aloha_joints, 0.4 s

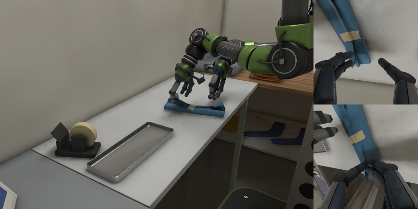R joints -31 -19 103 68 -58 96, 303 78 68, 3 48 -88, -1 -88 -48, 0, tips 0 -4 144, 12 4 145, -12 3 146. L joints -16 -18 114 -35 -89 -73, 397 188 78, 27 -14 -95, 7 99 -13, 58, tips 0 38 146, 12 -37 147, -12 -37 146. Torso joints 727. Base. Camera -139 1041 470, 56 -73 -39, -79 -61 1
[-0.274, -0.322, 1.997, -0.613, -1.554, -1.277, 0.46, 0.000, 0.038, 0.146, 0.012, -0.037, 0.147, -0.012, -0.037, 0.146, -0.542, -0.326, 1.798, 1.188, -1.006, 1.675, 0.00, 0.000, -0.004, 0.144, 0.012, 0.004, 0.145, -0.012, 0.003, 0.146, 0.727, 0.000, 0.000, 0.000]

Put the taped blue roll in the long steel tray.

[-0.230, -0.245, 1.961, -0.430, -1.752, -0.738, 0.54, 0.000, 0.043, 0.146, 0.012, -0.042, 0.146, -0.012, -0.042, 0.146, -0.904, -0.262, 1.963, 0.557, -1.186, 2.095, 0.53, 0.000, -0.043, 0.145, 0.012, 0.042, 0.146, -0.012, 0.042, 0.147, 0.727, 0.000, 0.000, 0.000]
